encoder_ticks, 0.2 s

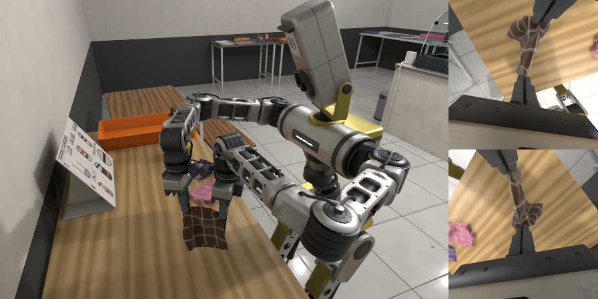R joints 99 17 -91 78 -77 92 101, 481 -38 234, -6 6 -100, 64 77 1, 2. L joints 94 24 -82 106 93 -95 43, 397 34 234, 6 -5 -100, -64 -77 0, 3. Torso joints 424. Base. Camera 653 584 760, -38 -79 -48, -90 43 0
3175,2244,1008,2936,1169,3093,3193,2,3113,2321,1116,3256,3105,969,2537,3,424,0,0,2048

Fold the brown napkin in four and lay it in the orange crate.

3174,2245,1001,2938,1170,3085,3193,3,3112,2322,1109,3257,3102,976,2537,0,445,0,0,2048
